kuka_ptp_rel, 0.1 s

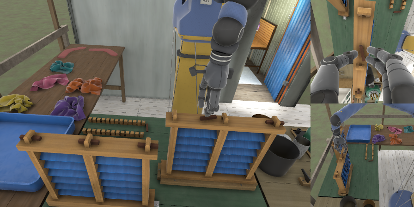R joints 108 20 -118 78 -73 22 -34, 903 -132 1213, -3 0 -100, -100 0 3, 23, tips 0 -23 176, 15 22 178, -15 22 178. Torso joints 928. Base. Camera 1442 -305 1613, -81 -2 -59, -5 100 4

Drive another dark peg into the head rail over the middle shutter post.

PTP_REL {A1 0.08, A2 -0.12, A3 -0.29, A4 -0.04, A5 0.21, A6 0.17, A7 -1.93}
